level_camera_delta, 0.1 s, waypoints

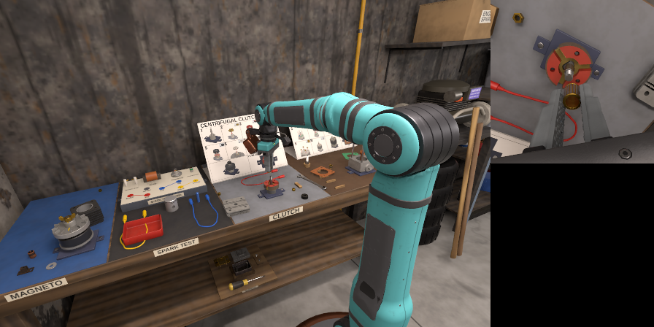R 70 455 938, 0 100 0, -48 0 -88, 17. Base. Camera 583, -3 42 91, 100 6 0

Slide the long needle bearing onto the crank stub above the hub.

R506512500500499500497 B500501500
